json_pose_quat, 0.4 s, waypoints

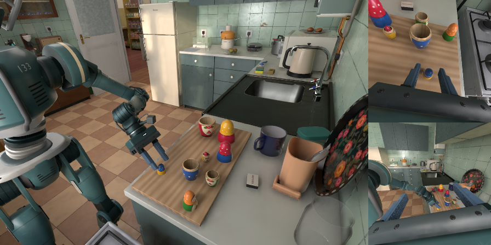R 328 -82 383, 18 98 -7, 95 -16 26, 110. L 469 202 58, 69 -4 -73, -6 -100 0, 44. Camera 821 -163 514, -47 71 -52, 85 53 -4
{"right": {"position": [0.328, -0.082, 0.383], "rotation": [0.364, -0.497, -0.537, -0.576], "gripper": 0.110}, "left": {"position": [0.469, 0.202, 0.058], "rotation": [0.012, 0.929, -0.030, 0.370], "gripper": 0.044}}

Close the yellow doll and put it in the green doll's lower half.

{"left": {"position": [0.472, 0.202, 0.044], "rotation": [0.015, 0.930, -0.030, 0.366]}}
